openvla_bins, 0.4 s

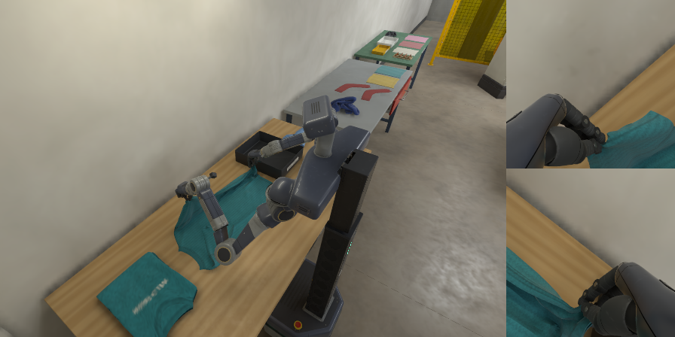R -5 -17 1718, -12 70 70, -81 -47 33, 0, tips 20 52 121, 25 59 128, 5 39 118, -10 43 56, -22 41 51. L -317 145 1385, -10 70 70, 74 53 -42, 0, tips 15 -43 125, 26 -50 126, 6 -51 126, -11 -43 56, -22 -42 51. Base. Camera 1987, 0 -77 -64

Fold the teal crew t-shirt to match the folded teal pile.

145 137 117 132 125 132 0 128 128 128 128 128 128 128 128 128 128 128 128 128 128 128 162 148 107 131 130 135 0 128 128 128 128 128 128 128 128 128 128 128 128 128 128 128 128 128 128
